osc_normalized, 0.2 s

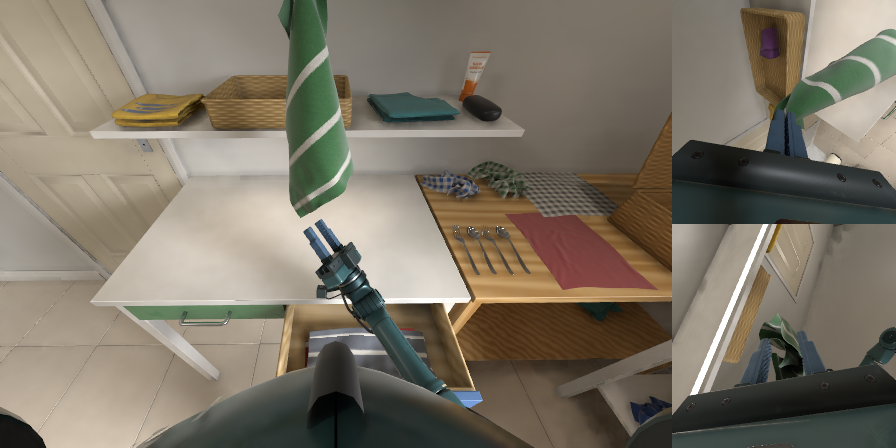R 494 46 1031, 52 57 63, -84 46 28, 36. L 548 28 1433, 70 33 -64, -71 20 -67, 2. Base. Head 0 43. Camera 112 0 1403, 73 0 -68, 0 -100 0

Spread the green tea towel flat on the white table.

[0.000, 0.000, 0.000, 0.000, 0.000, 0.000, 0.35, 0.000, 0.000, 0.000, 0.000, 0.000, 0.000, 1.00, 0.000, 0.000, 0.000, 0.000, 0.000]
